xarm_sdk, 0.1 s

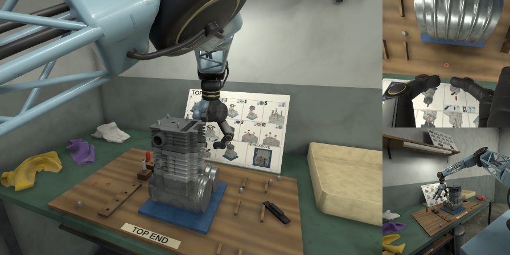R 848 -128 108, 0 0 -100, -15 99 0, 20, tips 0 -25 158, 30 123 159, 0 19 159, -30 124 157. Base. Camera 204 -407 442, 82 45 -35, 48 -88 -1
arm.set_servo_cartesian([847.8, -127.7, 108.3, 179.9, 0.1, -171.1])
arm.set_gripper_position(111)
arm.move_thumb(0.0, -24.5, 157.8)
arm.move_index(30.3, 122.8, 158.8)
arm.move_middle(0.0, 18.6, 159.2)
arm.move_ring(-30.3, 124.5, 156.9)
base.move(0.0, 0.0, 0.0)

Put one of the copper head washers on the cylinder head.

arm.set_servo_cartesian([848.5, -127.0, 77.1, 179.9, 0.3, -171.0])
arm.set_gripper_position(108)
arm.move_thumb(0.0, -22.5, 157.7)
arm.move_index(30.3, 125.1, 157.0)
arm.move_middle(0.0, 20.6, 160.2)
arm.move_ring(-30.3, 125.5, 156.7)
